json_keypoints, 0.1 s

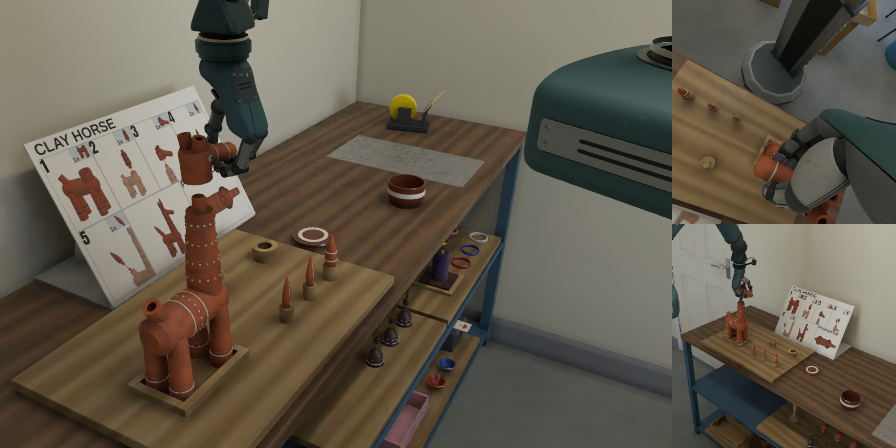R 547 234 329, 60 5 -80, -80 -6 -60, 21, tips 15 27 124, 21 62 126, 4 64 125. Base. Camera -148 679 648, 64 -61 -46, -67 -74 4
{"arm": {"points": [475.0, 228.1, 424.4, 563.4, 235.0, 341.0, 530.8, 232.5, 316.3], "thumb": [14.6, 26.9, 123.9], "index": [20.7, 62.0, 125.6], "middle": [3.8, 63.7, 125.3]}, "base": [0.0, 0.0, 0.000]}

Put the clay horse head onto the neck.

{"arm": {"points": [469.2, 231.7, 411.3, 551.3, 243.2, 323.5, 530.4, 240.2, 307.6], "thumb": [16.3, 40.7, 120.1], "index": [20.2, 51.8, 122.5], "middle": [4.0, 58.1, 123.2]}, "base": [0.1, 0.0, 0.000]}
